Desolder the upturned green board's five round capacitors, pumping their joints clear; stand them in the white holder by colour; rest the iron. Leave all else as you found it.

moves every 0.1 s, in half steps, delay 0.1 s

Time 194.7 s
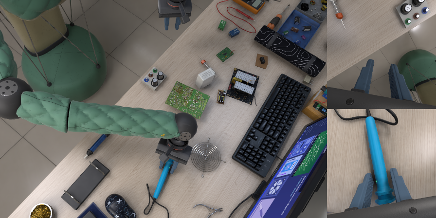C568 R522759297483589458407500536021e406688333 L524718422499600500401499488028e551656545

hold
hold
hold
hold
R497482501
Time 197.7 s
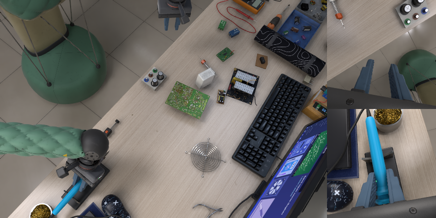C568 R449747280469586460420500560019e341679314 L523718422500600500401500488028e551656545

hold
hold
L499498502
R501496503
hold
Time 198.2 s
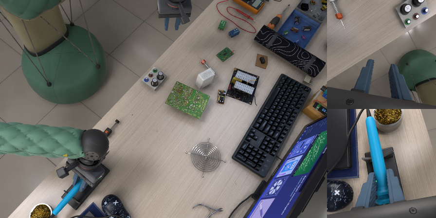C568 R449747280469586460420500560019e341679314 L523718422499600500401500488028e551656545

R501496504
hold
hold
R498504499
R498512499499500502500
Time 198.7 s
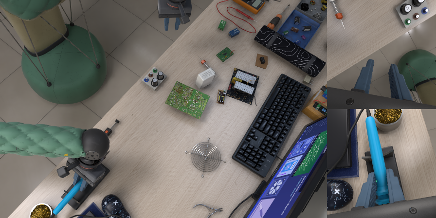C568 R449747280469586460420500560019e341679314 L523718422499600500401500488028e551656545

R497516501
R499512502
R499508502
R499504502
hold
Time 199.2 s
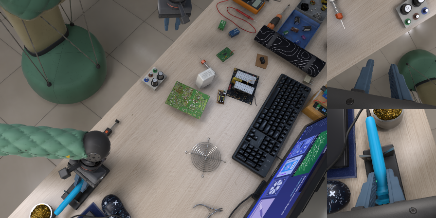C568 R449751280469586460420499560019e342681314 L523718422499600500401500488028e551656545

R497498501500500500527
hold
hold
hold
hold
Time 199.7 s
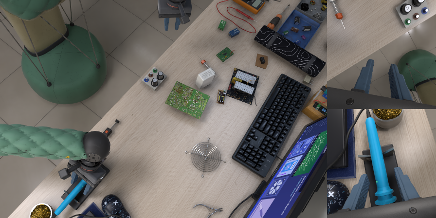C568 R449751280469586460420499560046e342682314 L523718422500600500401500488028e551656545

hold
R504486508
R508472514
R513452522501500498500
R513438528504500495500e518478502
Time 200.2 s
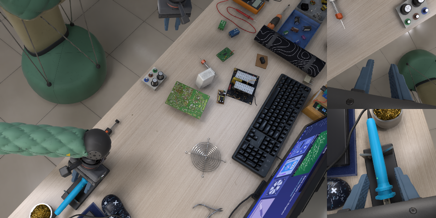C568 R450748281469586460420499560046e342681314 L523718422499600500401500488028e551656545

R507424532512500490500
R495418530521500484500
R487414529527502480500
R485416529527500478500
R487432523523500483500
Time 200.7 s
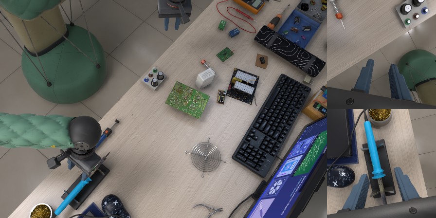C568 R450729289480594473420500561046e336675315 L523718422499600500401500488028e551656545

R490456516517500489500e487492502
R495478509508500495500e500498500
R499490504503500497500e509502499
hold
hold
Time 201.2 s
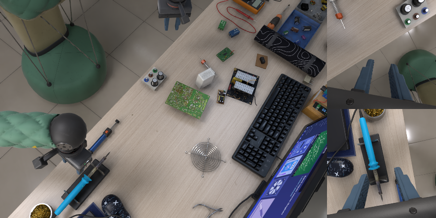C568 R449721291487598483420500560046e330674315 L523718422499600500401500488028e551656545

hold
hold
hold
hold
hold
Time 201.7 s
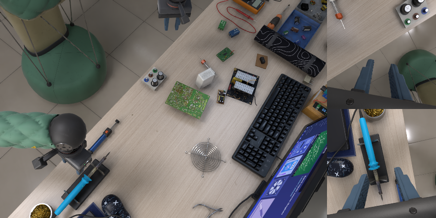C568 R449721291487598483420500560046e330674315 L523718422500600500401500488028e551656545

hold
hold
hold
hold
hold
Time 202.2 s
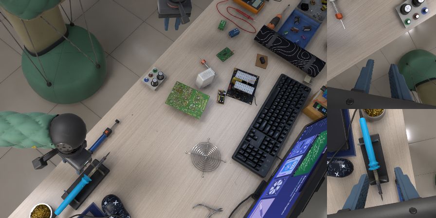C568 R449721291487598483420500560046e330674315 L523718422500600500401500488028e551656545

hold
hold
hold
hold
hold
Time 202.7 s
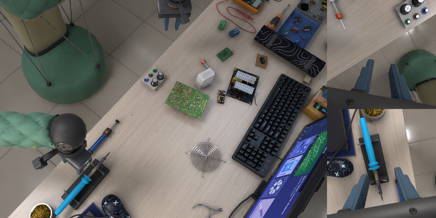C568 R449721291487598483420500560046e330674315 L523718422500600500401500488028e551656545

done
